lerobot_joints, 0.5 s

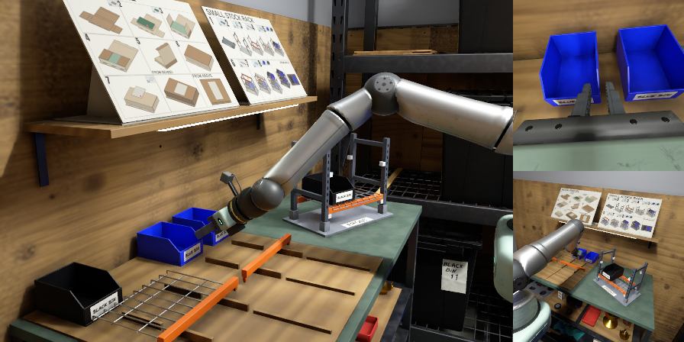R joints 5 68 34 79 45 -35 -62, 810 166 906, 83 0 -56, 0 -100 0, 22. Torso joints 595. Base. Camera 176 1080 1319, 45 -86 -22, -89 -46 0
{"j1.pos": 4.8, "j2.pos": 67.9, "j3.pos": 33.8, "j4.pos": 79.2, "j5.pos": 44.7, "j6.pos": -34.9, "j7.pos": -61.8, "grip.pos": 20, "t1.pos": 594.6, "forward.pos": 0.0, "left.pos": 0.0, "turn_left.pos": 0.0}

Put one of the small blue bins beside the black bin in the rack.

{"j1.pos": 3.4, "j2.pos": 71.3, "j3.pos": 32.6, "j4.pos": 73.5, "j5.pos": 45.3, "j6.pos": -32.8, "j7.pos": -63.2, "grip.pos": 20, "t1.pos": 594.7, "forward.pos": 0.0, "left.pos": 0.0, "turn_left.pos": 0.0}
